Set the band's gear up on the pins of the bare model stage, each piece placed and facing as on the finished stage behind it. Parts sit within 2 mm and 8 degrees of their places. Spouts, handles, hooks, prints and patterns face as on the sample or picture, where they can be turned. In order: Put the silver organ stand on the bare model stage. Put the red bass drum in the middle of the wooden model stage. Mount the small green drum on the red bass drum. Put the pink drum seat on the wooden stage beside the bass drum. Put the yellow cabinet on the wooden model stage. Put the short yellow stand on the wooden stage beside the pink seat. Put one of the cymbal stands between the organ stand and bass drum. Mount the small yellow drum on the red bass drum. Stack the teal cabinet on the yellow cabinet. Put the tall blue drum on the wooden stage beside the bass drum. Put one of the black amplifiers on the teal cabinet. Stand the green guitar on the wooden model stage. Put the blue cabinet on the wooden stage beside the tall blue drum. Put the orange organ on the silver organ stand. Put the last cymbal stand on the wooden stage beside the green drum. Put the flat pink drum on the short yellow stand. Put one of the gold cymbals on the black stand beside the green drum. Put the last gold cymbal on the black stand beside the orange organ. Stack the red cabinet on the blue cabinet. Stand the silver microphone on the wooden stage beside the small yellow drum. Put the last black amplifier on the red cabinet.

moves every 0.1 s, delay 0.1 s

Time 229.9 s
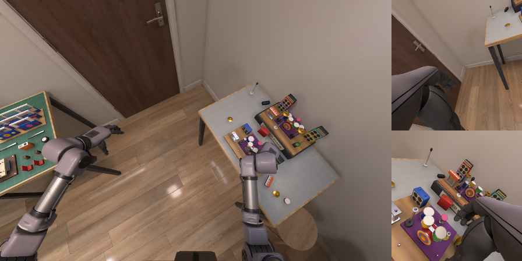C568 R583689289500600501572500569078t515500625i525592626m505593625r489540566l473538560e550651195 L401668302500600500461500408096t515512623i526395624m505394625r484394622l460398603e376621200 E500569

R529498451499491500500
R532499453500491500500
R533504458500492500500
R532510462500493500500
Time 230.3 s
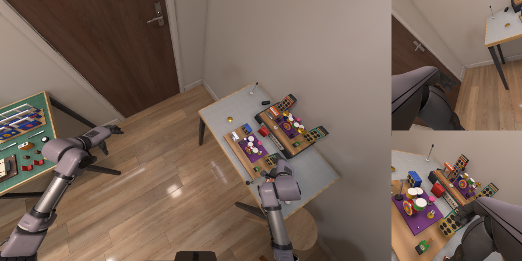C568 R595689269500600500562500578078t515500625i525592626m505593625r489540566l473538560e573642170 L401668302500600500461500408096t515512623i526395624m505394625r484394622l460398603e376621200 E500569

R524518473500495500500
R514527486500497500500
R506539495
R502547498
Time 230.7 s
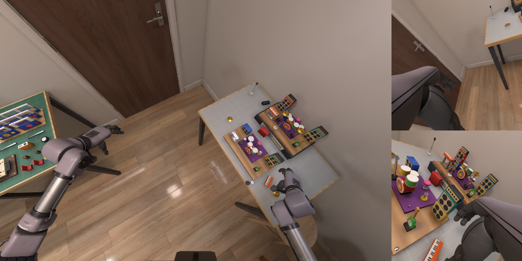C569 R604699260500600500557500582078t515500625i525592626m505593625r489540566l473538560e593628160 L401669303500600500462500408096t515512623i526395624m505394625r484394622l460398603e377622201 E500569

R499543500
R499533500500500500500
R500517500
hold
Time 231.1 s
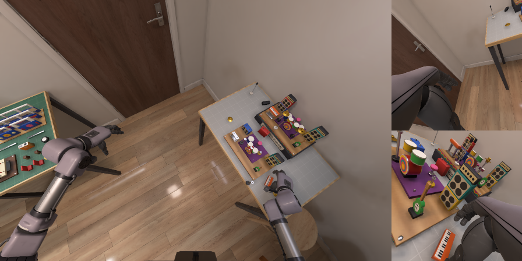C568 R604715259500600500557500582078t515500625i525592626m505593625r489540566l473538560e582635163 L401668302500600500462500408096t515512623i526395624m505394625r484394622l460398603e376621200 E500569

hold
hold
hold
R500509500
R500518500m500498500
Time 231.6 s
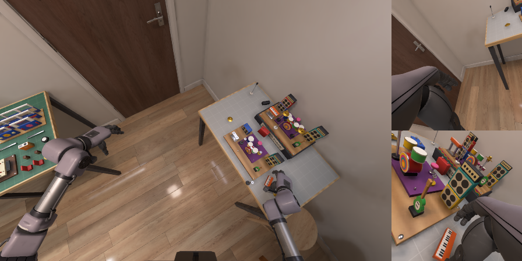C568 R604715259500600500557500582078t515500625i525592626m505593625r489540566l473538560e582635163 L401668302500600500462500408096t515512623i526395624m505394625r484394622l460398603e376621200 E500569

R500517501t500504500i500497500m500495500
R501511501m500495500
R501507500t500504500m500495500
R500505499t500504500i500497500m500495500
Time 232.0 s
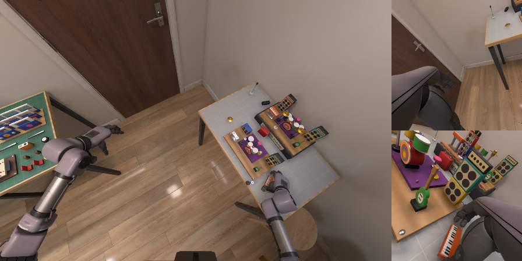C568 R604722259500600500557500582071t515503625i524590626m505588625r489540566l473538560e579638166 L401668302500600500462500408096t515512623i526395624m505394625r484394622l460398603e376621200 E500569

Rt500504500m500495500
Rt500504500i500497500m500495500
R500500500t500504500i500497500m500495500
Rt500504500m500499500
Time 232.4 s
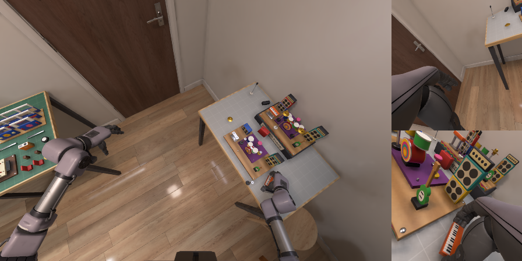C568 R604722259500600500557500582062t515507625i524586626m505583625r489540566l473538560e579638166 L401668302500600500462500408096t515512623i526395624m505394625r484394622l460398603e376621200 E500569

Rt500499500i500497500
Ri500497500
Ri500496500
Ri500496500
Ri500496500
Rt500504500i500500499m500498500
Rt500509500i500498499m500496499r500500498l500500498
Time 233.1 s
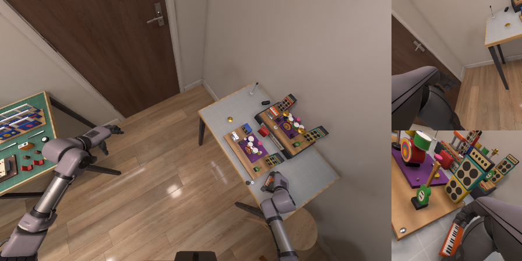C568 R604722259500600500557500582061t515506625i524581626m505582625r489540566l473538560e579638166 L401668302500600500462500408096t515512623i526395624m505394625r484394622l460398603e376621200 E500569

Rt501514500i500496500m500494499r500500497
Rt501513499i500494500r500500497l500500497
Rt501513499i499492500m500493499r500500497
Rr500500497l500500498
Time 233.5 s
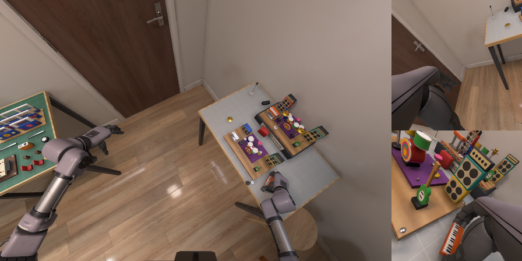C568 R604722259500600500557500582058t515509625i524582626m505581625r489540563l473538557e579638166 L401668302500600500462500408096t515512623i526395624m505394625r484394622l460398603e376621200 E500569

R500498500r500500497l500500498
R500487500r500501497l500500498
R500473500
R500458500r500501498l500501498
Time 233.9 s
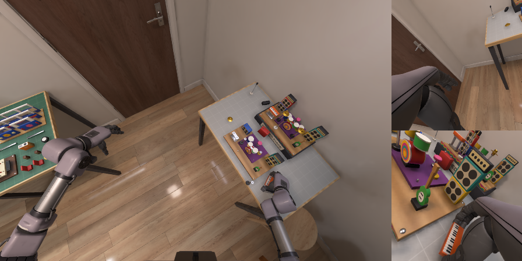C568 R604720259500600500557500582057t515508624i524581626m505581625r489540559l473538555e580637166 L401668302500600500462500408096t515512623i526395624m505394625r484394622l460398603e376621200 E500569

R500449501
R500448501i500494499r500501498l500501498
R498454502500499500500
R491465512500494500500
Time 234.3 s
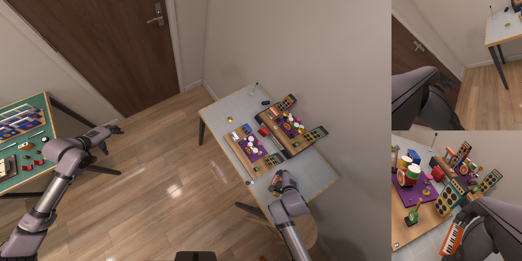C568 R604701259500600500557500582057t515508624i524581626m505581625r488542557l473539552e590629160 L401668302500600500462500408096t515512623i526395624m505394625r484394622l460398603e376621200 E500569

R484476524500488500500r500501499l500501499
R475485536500483501500
R471492541500480500500
R468497546500478500500
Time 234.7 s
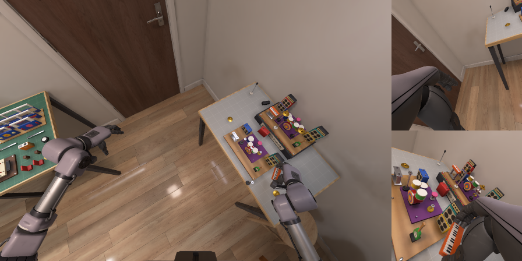C568 R598689268500600500544500590057t515508624i524581625m505581625r488543555l472540551e592631164 L401668302500600500462500408096t515512623i526395624m505394625r484394622l460398603e376621200 E500569

R468500546500477500500
R468500546500477500500
R468500545500477500500
R468500545500477500500
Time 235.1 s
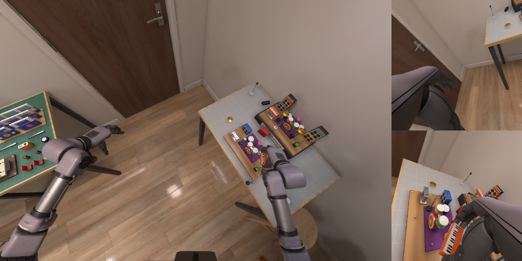C568 R584689287500600500512500599057t515508624i524581625m505581625r488543555l472540551e578645182 L401668302500600500462500408096t515512623i526395624m505394625r484394622l460398603e376621200 E500569

R468500546500477500500
R468500545500477500500
R469501544500478500500
R471506543500479500500
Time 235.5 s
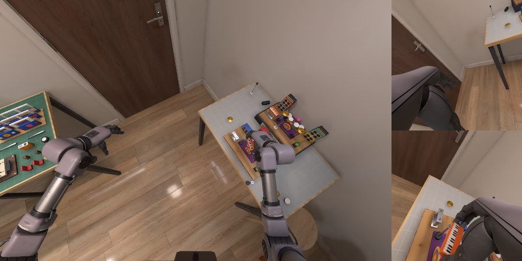C568 R571689307500600499479501598057t515508624i524581625m505581625r488543555l472540551e567651205 L401668302500600500462500408096t515512623i526395624m505394625r484394622l460398603e376621200 E500569

R472512540501480501500
R481520527501486501500
R489527515500492500500
R496528505
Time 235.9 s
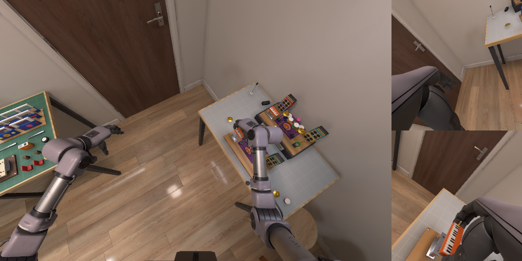C568 R560694323499600500453500588057t515508624i524581625m505581625r488543555l472540551e560650224 L401668302500600500462500408096t515512623i526395624m505394625r484394622l460398603e376621200 E500569

R499525501
R501515499
R501506500
R500500500
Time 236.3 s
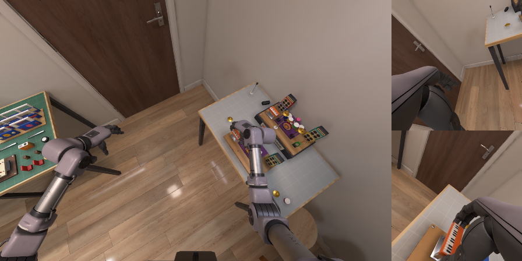C568 R559704324500600499451500587057t515508624i524581625m505581625r488543555l472540551e559649226 L401668302500600500462500408096t515512623i526395624m505394625r484394622l460398603e376621200 E500569

hold
hold
R500501500
R500502500
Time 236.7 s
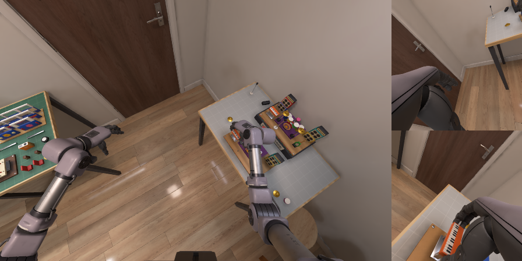C568 R559704324500600500451500587057t515508624i524581625m505581625r488543555l472540551e559649226 L401668302500600500462500408096t515512623i526395624m505394625r484394622l460398603e376621200 E500569

R500503500500499500500
R500503500
R500504500
R500504500
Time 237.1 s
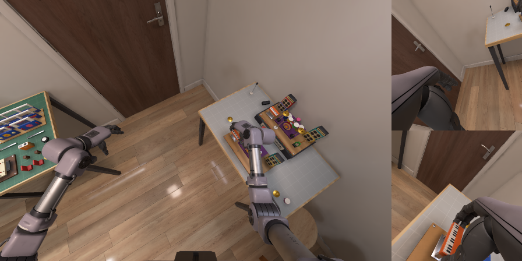C568 R559705324500600500450500587057t515508624i524581625m505581625r488543555l472540551e559649226 L401668302500600500462500408096t515512623i526395624m505394625r484394622l460398603e376621200 E500569

R500503500
R500503500
hold
hold
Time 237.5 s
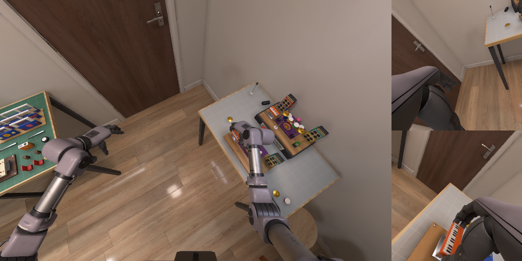C568 R559707324500600500450500587057t515508624i524581625m505581625r488543555l472540551e559649226 L401668302500600500462500408096t515512623i526395624m505394625r484394622l460398603e376621200 E500569

hold
Rt500507500i500497500m500497500
Rt499500500i500499500m500499500
Rt500499500i500501500m500501500
hold
Rt501500500i500501500m500501500
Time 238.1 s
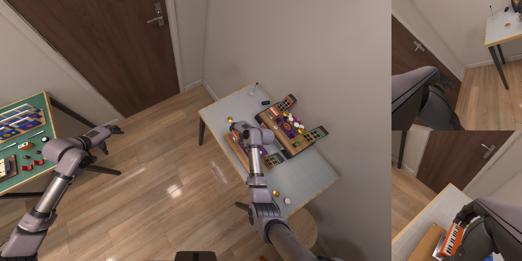C568 R559706324500600500450500587061t515507624i524582625m505582625r488543555l472540551e559649226 L401668302500600500462500408096t515512623i526395624m505394625r484394622l460398603e376621200 E500569

Rt500499500i500501500m500501500
Rt500495500i500505500m500505500r500500501
R500498499t500493500i501509500m500509500r500498505l500499504
R500485500t500495500r500497506l501498505
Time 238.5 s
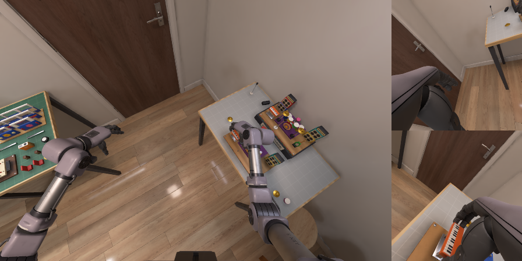C568 R559706324500600500450500587067t515504624i524586625m505586626r488543556l472540551e559649226 L401668302500600500462500408096t515512623i526395624m505394625r484394622l460398603e376621200 E500569

R500472499t500503500i500497500m500497500r500498509l501498508
R502469492500501500500t500508500i499491500m500490500
R504475481500502500500t500511500i499488500m500488500l500500503
R508485465500503500500t500511500i499489500m500489500
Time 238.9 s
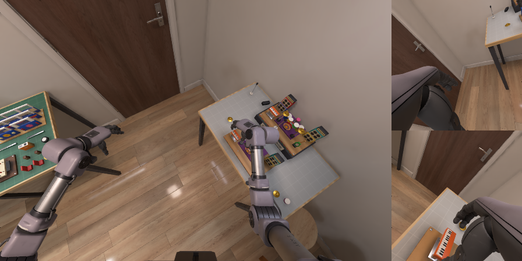C568 R559696322500600500451500587062t515506625i524583625m505583626r489540566l473537559e559650224 L401668302500600500462500408096t515512623i526395624m505394625r484394622l460398603e376621200 E500569

R511493453500503500500t500511500i500495500m500495500
R512500446500504500500t500509500i500495500m500495500
R512504446500504500500t500501500
R512506445500504500500t500505499i499494499m500494499r500500498l500500498
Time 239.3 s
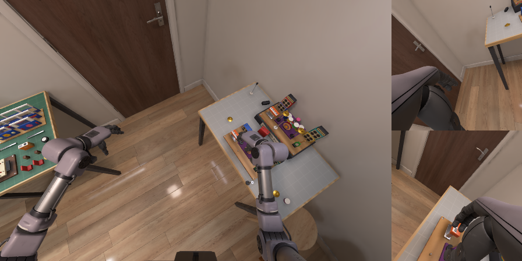C568 R563693302500600501456500590041t515519625i523574625m505574626r489540566l473538560e564651205 L401668302500600500461500408096t515512623i526395624m505394625r484394622l460398603e376621200 E500569

R512506445500504500500t500501500i500499500m500499500r500499500l500500499
R512506446500504500500t500503500i500499500m500499500r500500501
R512506445499504500500t500500501i500502500m500502500r500500501l500500501
R512506446499504500500t500501500
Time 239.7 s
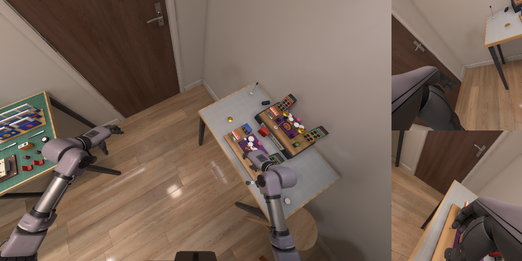C568 R568695279501600501461499592036t515521624i523572625m505571625r489540566l473538559e572646179 L401668302500600500461500408096t515512623i526395624m505394625r484394622l460398603e376621200 E500569

R511506450500504501500t500499500i500501500
R510505458500503500500
R507503469500502500500
R503501484
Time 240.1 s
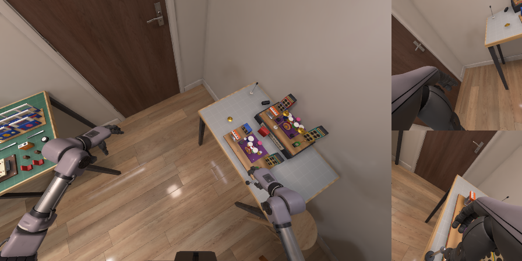C569 R573698259500600500466500594038t515520625i523573625m505573625r489540566l473538559e582634160 L401669303500600500462500408096t515512623i526395624m505394625r484394622l460398603e377622201 E500569

hold
Rt500501500
hold
R500503500
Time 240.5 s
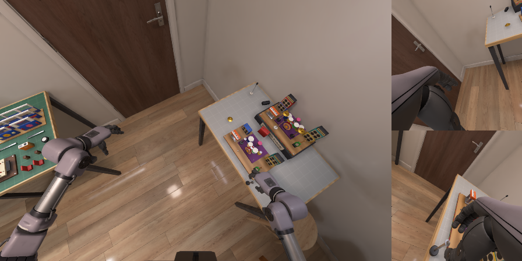C568 R573698256500600501466499594038t515520625i523573625m505573625r489540566l473538559e583629155 L401668302500600500462500408096t515512623i526395624m505394625r484394622l460398603e376621200 E500569

R500518500
R500534500500501500500
R500545500
R500548501t500502500i500499500m500498500
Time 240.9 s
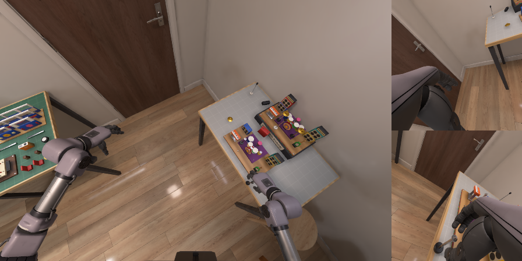C568 R573707256500600500467500594037t515521625i523573625m505573625r489540566l473538559e579632157 L401668302500600500462500408096t515512623i526395624m505394625r484394622l460398603e376621200 E500569

R500537501t500506500i500496500m500495500
R500525500i500496500
R501513499t500505500i500496500m500495500
R500506500t500505500i500496500m500495500
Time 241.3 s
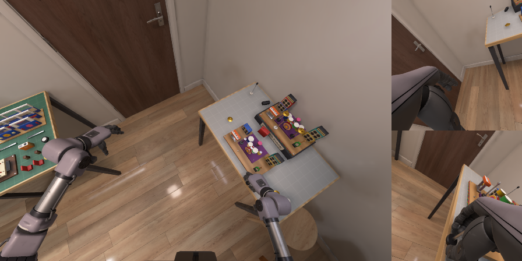C568 R573722256500600500467500594028t515526625i522569625m505568625r489540566l473538559e573637162 L401668302500600500462500408096t515512623i526395624m505394625r484394622l460398603e376621200 E500569

R500502500t500505500i500496500m500495500
Rt500505500i500496500m500495500
Rt500506499i500496500m500495500
Rt500502499i500496500m500499500
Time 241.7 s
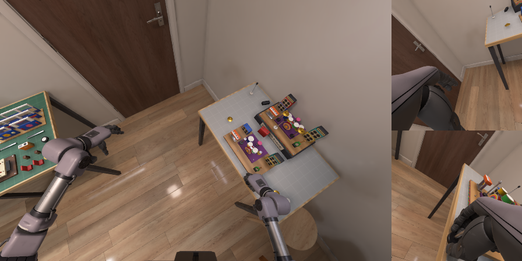C569 R574723257500600500467500594020t515528625i522564625m505562625r489540566l473538559e573639163 L401669303500600500462500408096t515512623i526395624m505394625r484394622l460398603e377622201 E500569

Ri500495500m500501500
Rt500507499i500499500m500497499
Rt501513497i500497499m500494498r500500497l500500498
Rt501517495i500496498m500493497
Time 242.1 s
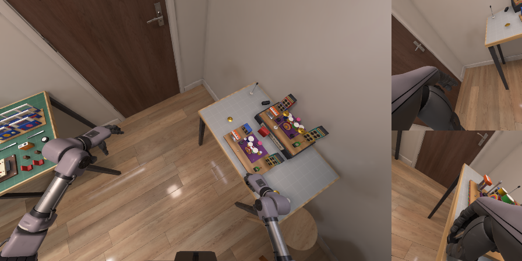C568 R573722256500600500467500594019t515528625i522563626m505561625r489540566l473538559e573638163 L401668302500600500462500408096t515512623i526395624m505394625r484394622l460398603e376621200 E500569

R500499500i500494498r500500497l500500497
R500489500t501515496r500500497
R500475500i499493498r500500497l500500498
R500461500t501513496m500492497r500500497l500500498
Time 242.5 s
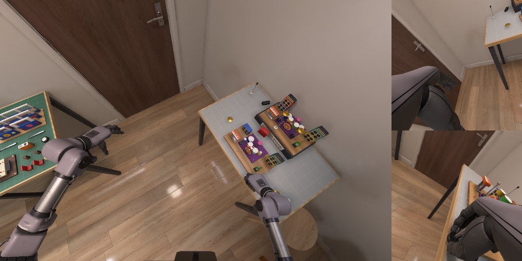C568 R573719256500600501467500594016t515531624i522563625m505561625r489540562l473538556e573637162 L401668302500600500462500408096t515512623i526395624m505394625r484394622l460398603e376621200 E500569

R501454501500501500500
R503458507500507500500r500501497l500501498
R505466515500515500500
R507475523500524500500m500493497r500501498l500501498
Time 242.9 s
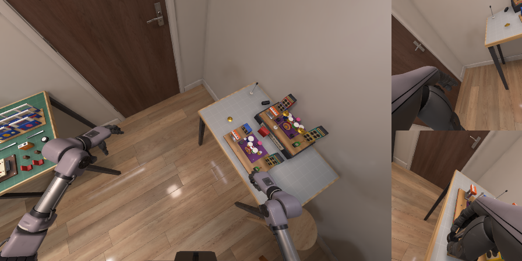C569 R574703259500600500474500597016t515531624i522563625m505561625r488541558l473538554e579633158 L401669303500600500462500408096t515512623i526395624m505394625r484394622l460398603e377622201 E500569

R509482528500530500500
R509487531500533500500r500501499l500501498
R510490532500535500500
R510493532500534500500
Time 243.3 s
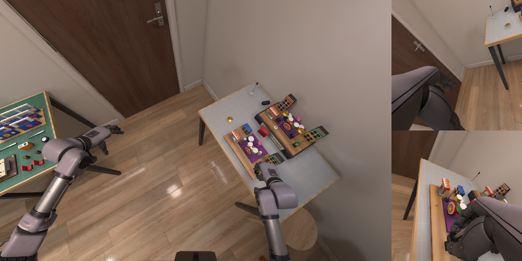C568 R578694270500600500518500598016t515531624i522563625m505561625r488542556l472539551e568640164 L401668302500600500462500408096t515512623i526395624m505394625r484394622l460398603e376621200 E500569

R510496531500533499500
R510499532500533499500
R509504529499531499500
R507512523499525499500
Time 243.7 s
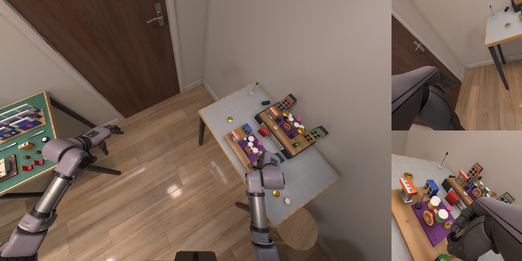C568 R582693283500600500562500579016t515531624i522563625m505561625r488542556l472540551e556648181 L401668302500600500462500408096t515512623i526395624m505394625r484394622l460398603e376621200 E500569

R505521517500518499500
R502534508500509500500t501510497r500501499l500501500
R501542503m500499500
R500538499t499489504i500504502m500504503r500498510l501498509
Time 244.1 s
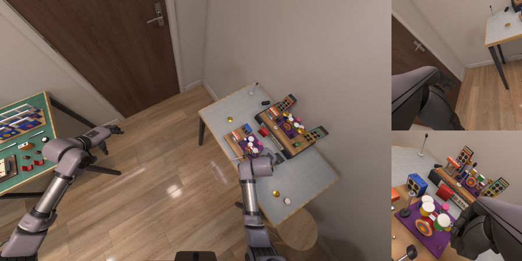C568 R584704289500600500578500563000t516544620i521557624m505554622r488543556l472540551e552651192 L401668302500600500462500408096t515512623i526395624m505394625r484394622l460398603e376621200 E500569

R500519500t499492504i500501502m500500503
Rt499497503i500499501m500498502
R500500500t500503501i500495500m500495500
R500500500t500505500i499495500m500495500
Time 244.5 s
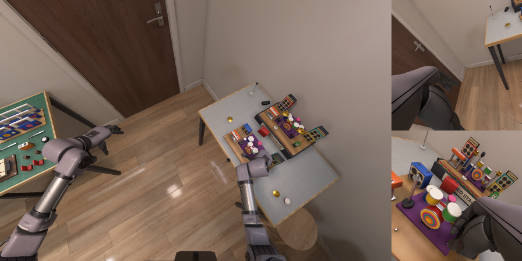C568 R584711289500600500577500563004t515537625i521557625m505554626r489540566l473538560e552651193 L401668302500600500462500408096t515512623i526395624m505394625r484394622l460398603e376621200 E500569

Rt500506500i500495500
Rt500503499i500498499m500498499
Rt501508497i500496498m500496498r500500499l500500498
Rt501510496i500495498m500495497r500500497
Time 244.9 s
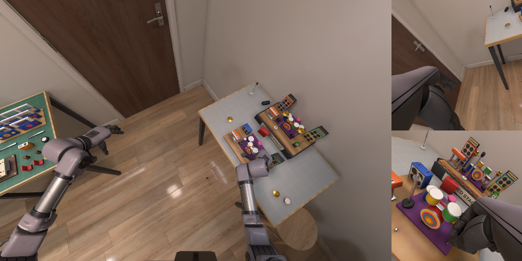C568 R584711289500600500577500563000t515541624i521553625m505550625r489540566l473538560e552651193 L401668302500600500462500408096t515512623i526395624m505394625r484394622l460398603e376621200 E500569

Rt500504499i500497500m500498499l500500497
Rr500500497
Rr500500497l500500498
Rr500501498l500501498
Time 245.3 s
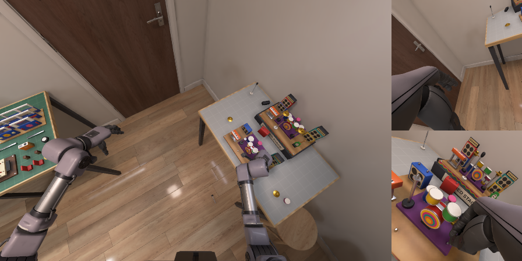C568 R584711289500600500577500563000t515542624i521553626m505550625r489540562l473538556e552651193 L401668302500600500462500408096t515512623i526395624m505394625r484394622l460398603e376621200 E500569

hold
Ri500498499
Rt500501499i500501499m500502500r500500501
Rt500490500i501511500m500512501r500499503l500499502
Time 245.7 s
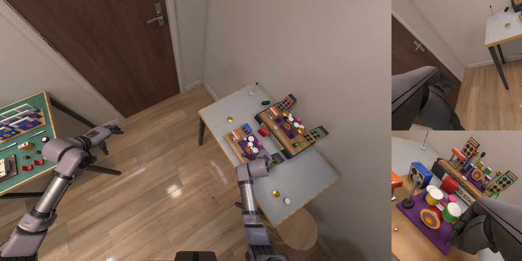C568 R584711289500600500577500563000t515542624i521553625m505550625r488541561l473539555e552651193 L401668302500600500462500408096t515512623i526395624m505394625r484394622l460398603e376621200 E500569

Rt500481501i501515501m500521502r500499505l500499504
Rt500480500i501515500m500516500l500499504
Rt500487500i501512500m500512500
Rm500506499
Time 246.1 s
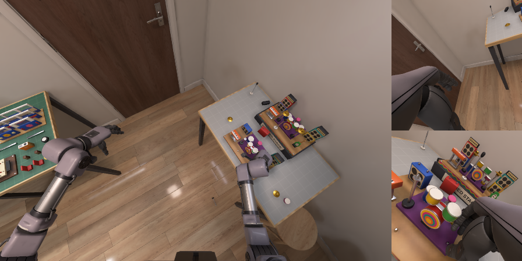C568 R584711289500600500577500563030t515523625i522568626m505569626r489540565l473537559e552651193 L401668302500600500462500408096t515512623i526395624m505394625r484394622l460398603e376621200 E500569

hold
hold
hold
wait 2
R500484500
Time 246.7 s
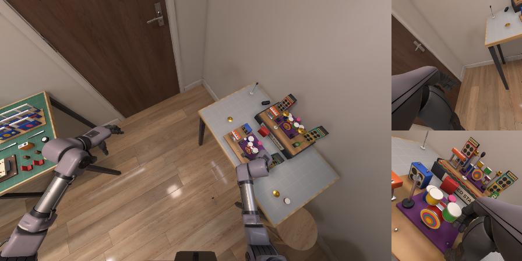C568 R584711289500600500577500563039t515520625i523574626m505574625r489540566l473537559e552651193 L401668302500600500462500408096t515512623i526395624m505394625r484394622l460398603e376621200 E500569

R500469500
R500465500
R500472500
R500483500
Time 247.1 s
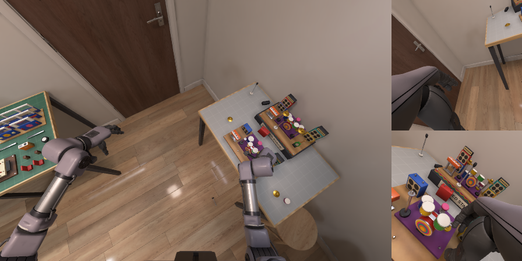C568 R584700289500600500577500563039t515520625i523574626m505574625r489540566l473537559e552651192 L401668302500600500462500408096t515512623i526395624m505394625r484394622l460398603e376621200 E500569

hold
hold
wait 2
Rt500497501i500505501m500496498
Rt500487502i501515502m500483488
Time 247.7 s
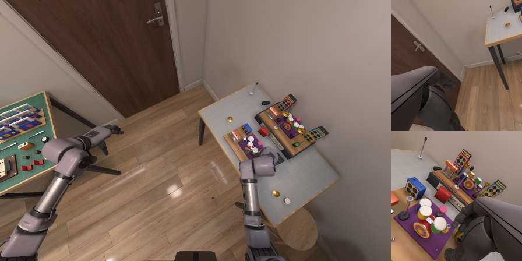C568 R584697289500600500577500563039t515520625i523574626m505574625r489540566l473537559e552651193 L401668302500600500462500408096t515512623i526395624m505394625r484394622l460398603e376621200 E500569

Rt500477500i502521501m500471468
Rt500474498i502523498m500477459
Rt500481497i501516497m500490466
Rm500498486
